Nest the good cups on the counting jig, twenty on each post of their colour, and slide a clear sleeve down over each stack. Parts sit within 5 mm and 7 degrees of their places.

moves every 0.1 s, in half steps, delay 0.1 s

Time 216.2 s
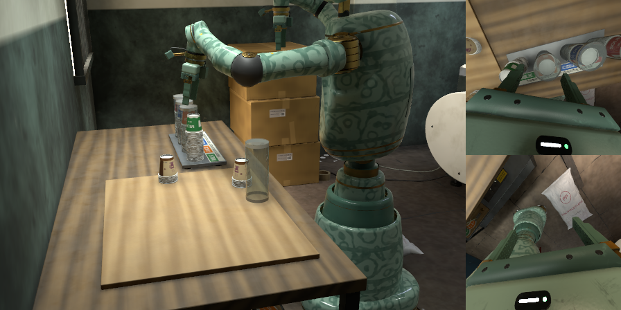C518 R548549754500600500526500597110e599511804 L464577641482598503520500598074e511544580

L533490434497478503500
L543498416498472504500
L548500403498468504500
L550500397498466504500
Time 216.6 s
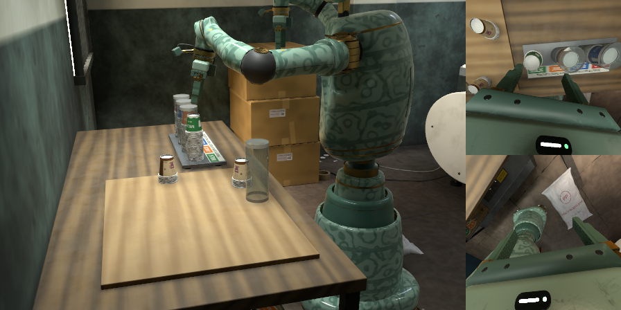C518 R548549754500600500526500597110e599511804 L473576624478598498500502600079e520541566

L554502394497464503500
L556502395497462503500
L554502394498464504500
L554502393498464504500
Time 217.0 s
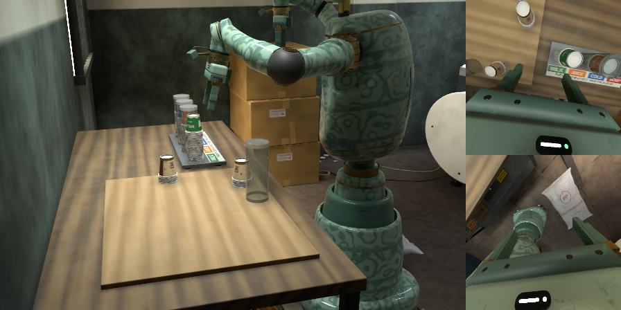C518 R548549754500600500526500597110e599511804 L484577602476597491473502596079e538539550

L554500393497464503500
L554500393497464503500
L556502393496464505500
L556502393496462505500
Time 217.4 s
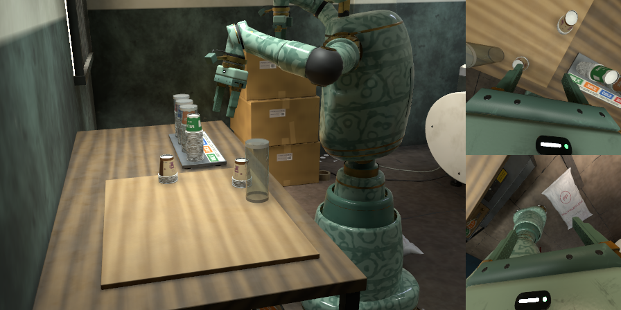C518 R548549754500600500526500597110e599511804 L496577579476596483449502586079e560538540

L556502393498462504500
L554502393498464504500
L556506395496466505500
L553508401496466505500e585502502
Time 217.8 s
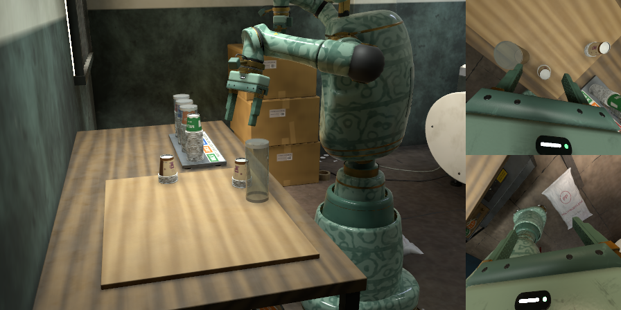C518 R548549754500600500526500597110e599511804 L507578557478595476428501569079e583536537

L544512419497472503500e568508504
L532516442499480502500
L517514468497490501500
L506510490498496499500
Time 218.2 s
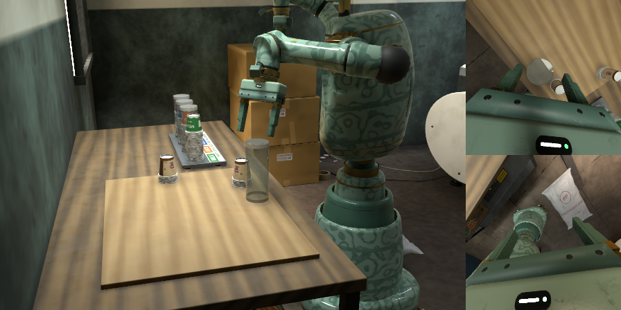C518 R548549754500600500526500597110e599511804 L514581544480594472418500557079e593537538

L500506500
L500502500500500500500
hold
hold
